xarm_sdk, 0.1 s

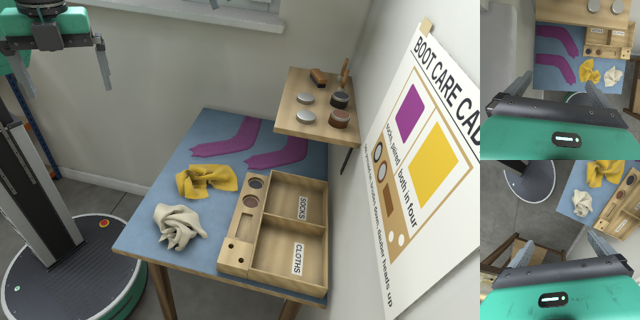R 422 63 477, 0 -1 -100, 56 83 0, 110. L 318 633 514, 40 12 -91, 28 -96 0, 110. Base. Camera 916 -150 731, -39 64 -66, 82 57 7
right.set_servo_cartesian([421.9, 63.3, 477.2, -179.7, 0.4, 146.0])
right.set_gripper_position(850)
left.set_servo_cartesian([317.6, 633.3, 513.8, -179.9, -24.7, 16.3])
left.set_gripper_position(850)
base.move(0.0, 0.0, 0.0)

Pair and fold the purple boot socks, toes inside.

right.set_servo_cartesian([423.6, 58.1, 466.4, -179.6, 0.4, 137.0])
left.set_servo_cartesian([317.5, 633.5, 513.8, -179.9, -24.7, 16.3])
